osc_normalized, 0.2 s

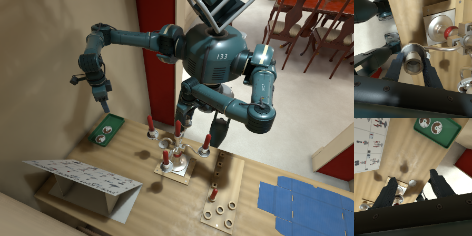R 437 -339 361, 0 -1 -100, -74 -67 1, 66. L 271 -18 237, 5 0 -100, 92 -39 4, 38. Base. Camera 840 176 961, -59 -26 -77, -41 91 1

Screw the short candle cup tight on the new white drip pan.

[0.000, 0.000, 0.000, 0.000, 0.000, 0.000, -0.21, 0.000, 0.000, 0.000, -0.034, -0.001, 0.687, 0.30, 0.000, 0.000, 0.000]
